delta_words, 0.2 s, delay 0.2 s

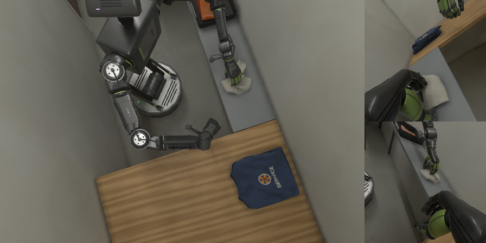R 153 1113 113, 0 100 0, 57 0 82, 24, tips 15 27 125, 21 66 125, 4 66 125, -13 67 122, -28 68 109. L 307 1188 415, 13 97 -23, -45 26 85, 58, tips 15 -11 124, 21 -83 126, 4 -83 125, -12 -84 121, -27 -86 109. Base. Camera 1218, 0 99 13, 100 0 0

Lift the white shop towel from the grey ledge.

R right 0 L down 4 tipnear 3 cw 1 tipright 1
